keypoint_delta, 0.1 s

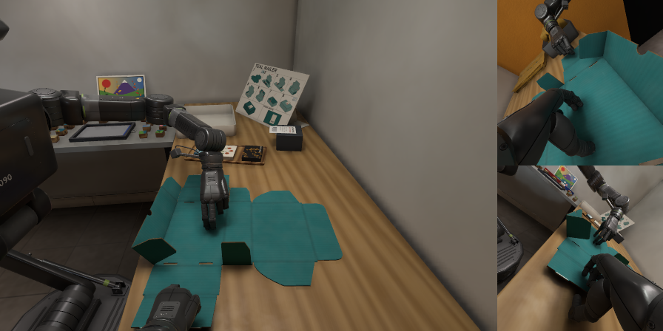R -147 533 291, -1 97 23, -1 -23 97, 24, tips 17 20 106, 17 74 108, 6 44 74, -10 40 66, -21 39 59. L -114 522 595, 1 100 -1, -11 1 99, 71, tips 14 -1 124, 24 -87 125, 6 -86 125, -10 -41 65, -21 -40 58. Base. Camera 539, 0 51 86, 100 1 0

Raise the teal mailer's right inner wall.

R498503526500498510501499500t500504500i500495500m500500499r500500500l499500500 L499513501498500496497501505t500496501i500499500m500498501r500500500l500500500 B500500500
